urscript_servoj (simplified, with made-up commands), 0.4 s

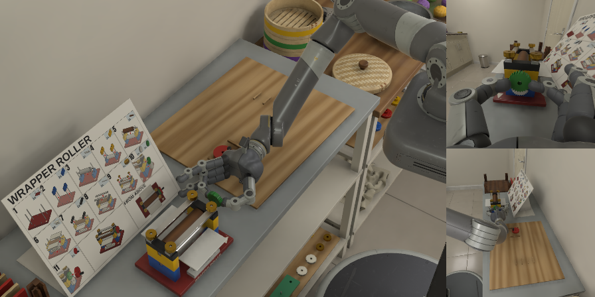R joints 40 98 45 103 40 45 -89, 510 322 95, 10 99 -6, 100 -10 0, 31, tips 0 -30 158, 30 94 176, 0 24 159, -30 96 176. Torso joints 913. Base. Camera -48 1265 1397, 34 -61 -71, -88 -47 -2
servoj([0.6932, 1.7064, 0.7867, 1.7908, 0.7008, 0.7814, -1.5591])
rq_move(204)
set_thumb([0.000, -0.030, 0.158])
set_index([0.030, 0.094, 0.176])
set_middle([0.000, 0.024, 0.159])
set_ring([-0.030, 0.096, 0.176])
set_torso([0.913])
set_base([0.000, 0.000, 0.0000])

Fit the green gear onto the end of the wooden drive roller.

servoj([0.6749, 1.7200, 0.8031, 1.7819, 0.7201, 0.7579, -1.5602])
rq_move(229)
set_thumb([0.000, -0.021, 0.154])
set_index([0.030, 0.095, 0.176])
set_middle([0.000, 0.013, 0.154])
set_base([0.000, 0.000, 0.0002])
